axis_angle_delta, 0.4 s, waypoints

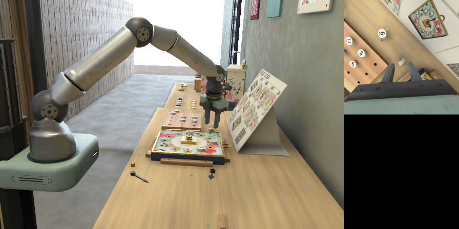R 580 349 52, 0 21 -98, 76 -63 -14, 38. Base. Camera 519 -937 453, -8 96 -28, 100 9 3

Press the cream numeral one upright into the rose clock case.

position: -0.1 -0.9 -0.3; rotation: 0.28 -0.28 0.92 36.1
base: 0.0 0.0 0.0
